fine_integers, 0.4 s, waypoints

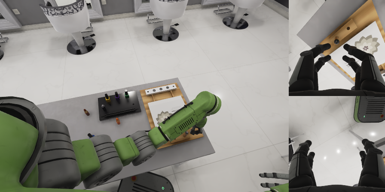R 268 -527 149, 0 0 -100, -1 100 0, 126, tips 18 -74 147, 18 74 147, -18 74 147, -18 -74 147. L 431 -138 118, 0 0 -100, 18 98 0, 32, tips 18 24 146, 18 -24 146, -18 -24 147, -18 24 147. Base. Head 16 56. Camera 100 17 829, 53 16 -83, 28 -96 0
26816,-52716,14937,-146,31414,-40,12610,1842,-7385,14667,1842,7367,14672,-1842,7367,14672,-1842,-7367,14672,43132,-13758,11844,-2789,-31281,9,3213,1807,2425,14614,1842,-2387,14626,-1842,-2418,14688,-1842,2412,14675,0,0,0,2848,9807

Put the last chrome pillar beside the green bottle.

26811,-52712,14942,-145,31408,-57,12610,1842,-7381,14669,1842,7362,14675,-1842,7362,14674,-1842,-7362,14674,42986,-13721,6002,-2785,-31282,7,3206,1806,2498,14609,1842,-2422,14624,-1842,-2361,14683,-1842,2423,14670,-5,1,2,2845,9807
